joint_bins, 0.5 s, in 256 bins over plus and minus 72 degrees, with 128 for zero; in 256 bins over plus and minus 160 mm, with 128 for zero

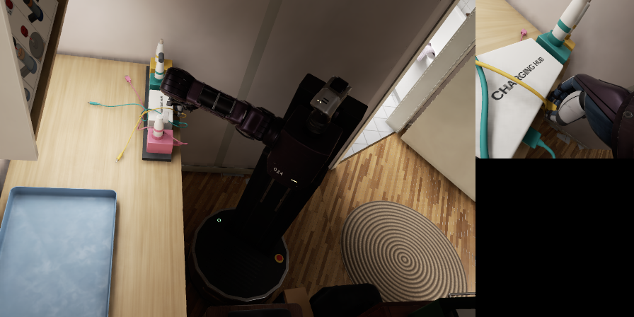R joints -51 129 -76 131 -14 -28 -94, -24 -515 53, 5 -6 -100, -81 -59 -1, 12, tips 10 26 104, 20 51 105, 4 51 106, -8 36 47, -18 36 43. Torso joints 669. Base. Camera 1033 5 1290, -63 -13 -77, -47 85 24

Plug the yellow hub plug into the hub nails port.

128 128 128 127 128 129 128 2 128 128 128 128 128 128 128 128 128 128 128 128 128 128 128 128 128 128 128
